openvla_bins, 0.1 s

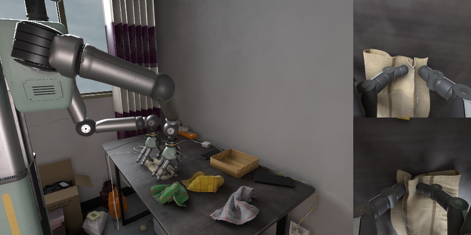R -24 284 1002, 1 97 22, -81 14 -56, 15, tips 0 -19 142, 23 96 135, 0 13 142, -23 97 134. L -134 251 1159, 2 98 22, 82 -14 56, 14, tips 0 18 141, 23 -97 134, 0 -13 143, -23 -93 137. Base. Camera 1255, -4 -97 -23

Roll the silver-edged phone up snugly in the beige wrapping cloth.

127 128 127 128 128 128 75 128 129 128 128 128 128 128 125 128 128 128 128 128 128 128 128 128 128 77 128 127 129 128 128 129 128 130 128 128 128 128 128 128 128
